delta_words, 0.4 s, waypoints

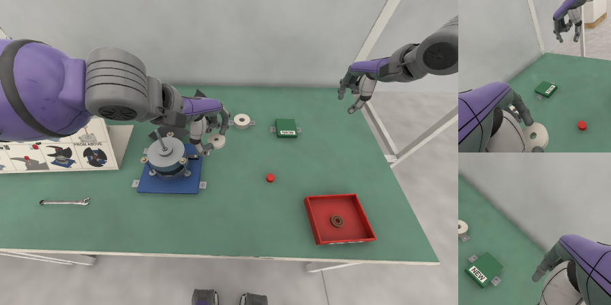R 304 336 395, 0 100 0, -15 0 99, 22, tips 15 21 124, 15 73 126, 7 43 74, -10 40 66. L -26 336 262, 24 96 -14, -52 0 -85, 18, tips 17 -23 107, 18 -68 108, 6 -44 63, -11 -43 56. Base. Head 4 55. Camera 538, 0 82 57, 100 0 0

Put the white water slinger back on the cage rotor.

R right 0 tipaway 0t500500500i500499500m500501499r500500500 L left 159 away 55 ccw 9 close 15t500496498i501506498m500500500r500500500 B500500500
